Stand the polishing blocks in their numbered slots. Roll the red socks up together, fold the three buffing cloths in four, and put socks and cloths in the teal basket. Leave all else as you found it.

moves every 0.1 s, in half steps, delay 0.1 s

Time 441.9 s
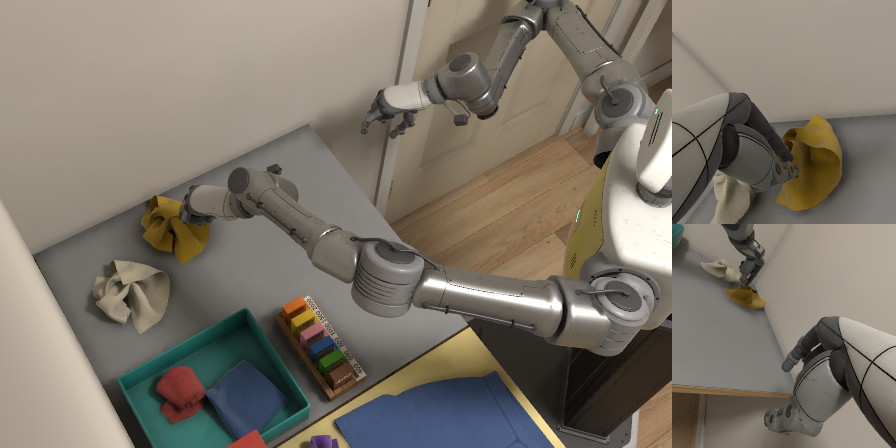C559 R546850521469595498405469494034t513516634i516585636m507547581r489543571e641817594 L449861468470595505594530483000t517458635i518442636m507453580r489457571e539786397

L503550501t501491497i502509497m500500498r500500499
L503538497t501487495i502513495m500500496r500500497
L503524497t501495499i501505499r500500497
L503510497m500500497r500500497
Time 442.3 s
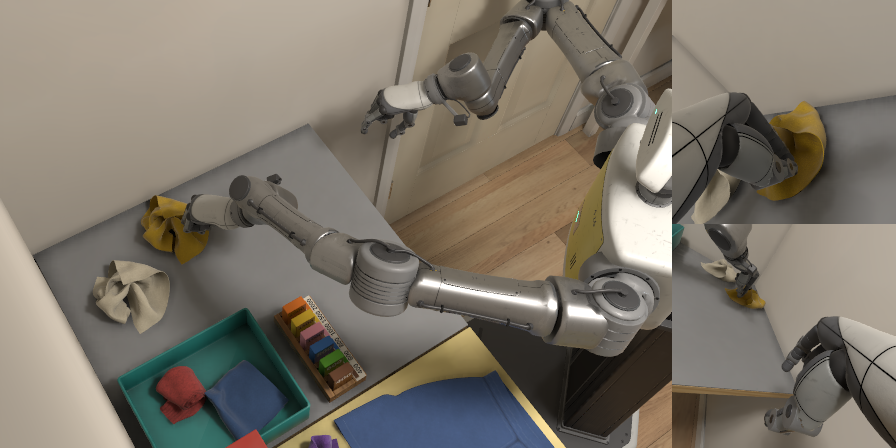C559 R546850521469595498405469494034t513516634i516585636m507547581r489543571e641817594 L449871469470595505594531483000t518455634i518444635m507453577r489456569e538792400

Lm500500497r500500497
Lm500500497r500499497
hold
hold
hold
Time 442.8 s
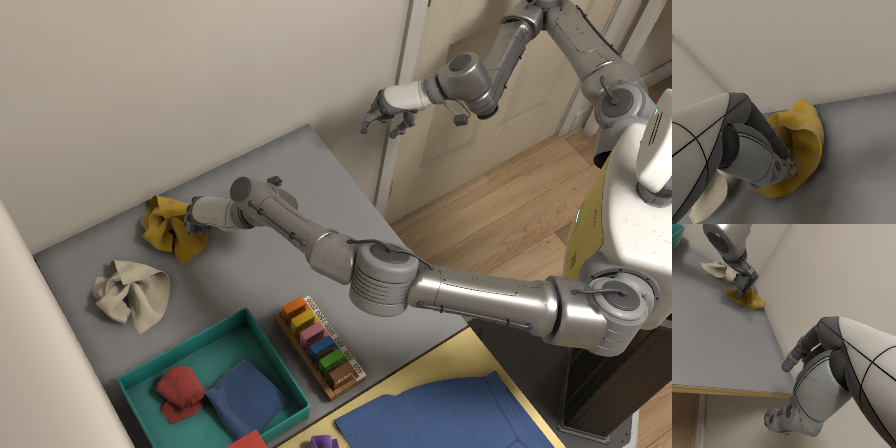C559 R546850521469595498405469494034t513516634i516585636m507547581r489543571e641817594 L449872469470595505594531483000t517456635i518443636m507453573r489456565e538793400

Lt501496498i501504498m500500501
L503498495r500500501
hold
Li500504499
Lm500500499
Lr500500499
hold
